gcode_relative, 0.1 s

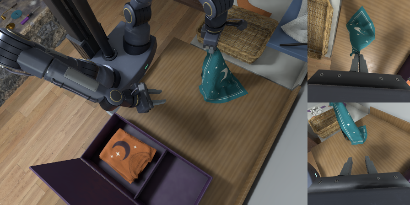R 407 -105 206, 41 64 -64, 82 -57 -5, 36. L 486 159 268, 6 2 -100, 23 -97 0, 2. Base. Camera 645 -331 944, -31 24 -92, 81 57 -13

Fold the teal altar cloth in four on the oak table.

T1 G91 G1 X-2.2 Y-0.6 Z-0.5 A0.3 B-0.6 C0.6 S36.2
T2 G91 G1 X-0.5 Y-3.2 Z14.6 A0.0 B-0.5 C0.0 S2.6
